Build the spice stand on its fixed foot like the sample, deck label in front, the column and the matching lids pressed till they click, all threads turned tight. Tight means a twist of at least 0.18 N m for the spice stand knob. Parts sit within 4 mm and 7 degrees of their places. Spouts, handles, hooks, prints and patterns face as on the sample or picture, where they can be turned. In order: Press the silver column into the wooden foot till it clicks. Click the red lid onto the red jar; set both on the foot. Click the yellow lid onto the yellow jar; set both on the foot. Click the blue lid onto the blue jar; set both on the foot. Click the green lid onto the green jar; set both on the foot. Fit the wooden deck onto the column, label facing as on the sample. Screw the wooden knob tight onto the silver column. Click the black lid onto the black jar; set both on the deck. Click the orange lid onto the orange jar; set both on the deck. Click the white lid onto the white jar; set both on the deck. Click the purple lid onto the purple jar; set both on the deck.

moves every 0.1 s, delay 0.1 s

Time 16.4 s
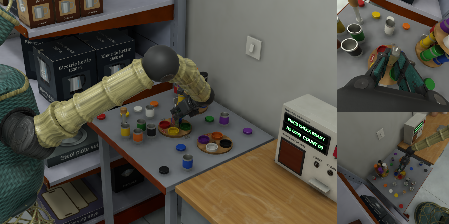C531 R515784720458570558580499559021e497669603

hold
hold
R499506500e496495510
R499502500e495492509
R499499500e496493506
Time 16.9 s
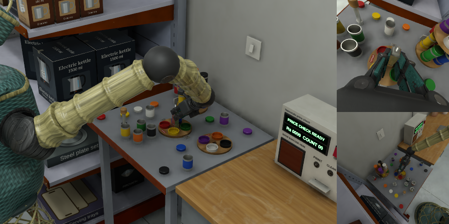C531 R515784720458569558580499559021e497669603

R499498500
hold
hold
R499499501499499499517
hold
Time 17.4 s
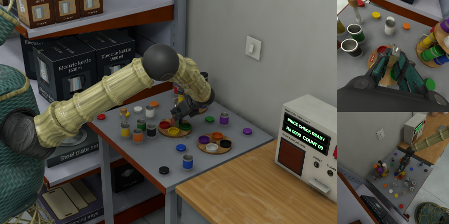C531 R515784720458570557580499559021e497668604

R499500500
hold
R500500500
hold
hold
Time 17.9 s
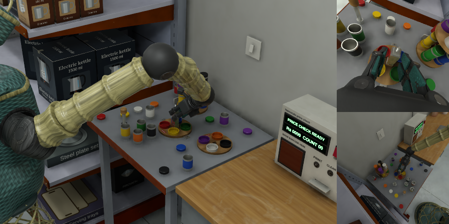C531 R515784720458571557580499560038e496667605

hold
hold
R501493498
R502484495
R500470493497500498500
R495461493494501496500
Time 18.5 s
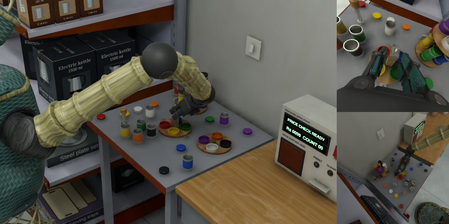C531 R516781720458571557580499560038e495666603

R479460500492500494500
R463467507491500494500e455452522
R453479513491500494500e453455531
R449489517491500493503
R447498518491500493500
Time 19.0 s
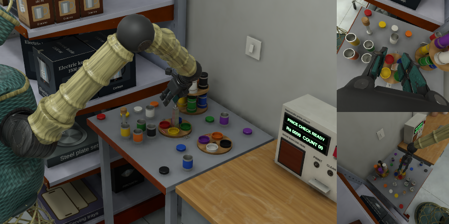C531 R503763721466581547580499559038e475644611

R447504518491500494504
R446509518491500494500
R447511517491500494503e450481549
R448513517491500494500
R449514517491500494504
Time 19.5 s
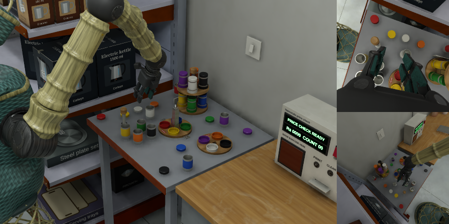C531 R474766730477592533581499559047e450629633

R449516517491500494500
R453516515492500494500
R470510510495500496500e476500522
Re511503497
R502499499e531504483
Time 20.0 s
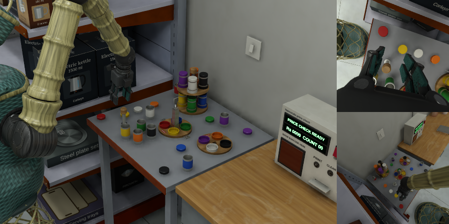C531 R450773738487597519581499559051e425626656

Re534506482
Re532507483
Re531508484
Re531509484
Re531510485
